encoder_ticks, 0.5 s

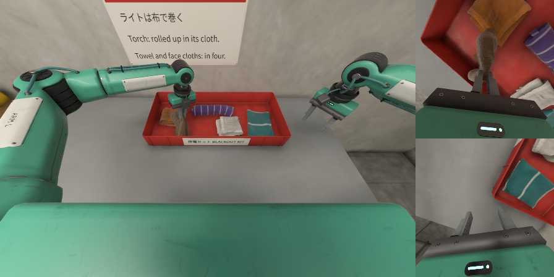R joints 106 76 -104 116 -86 89 -86, 485 -415 219, -1 0 -100, 82 57 -1, 60. L joints 88 27 -96 91 89 -92 -82, 600 121 141, -8 14 -99, 55 -82 -16, 10. Torso joints 647. Base. Head 0 55. Camera 127 -2 627, 57 0 -82, 0 -100 0
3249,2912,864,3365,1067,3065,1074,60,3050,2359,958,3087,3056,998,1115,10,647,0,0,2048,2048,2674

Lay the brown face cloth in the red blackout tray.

3246,2912,867,3366,1067,3066,1074,60,3055,2279,947,3000,3082,1000,1158,8,647,0,0,2048,2048,2673
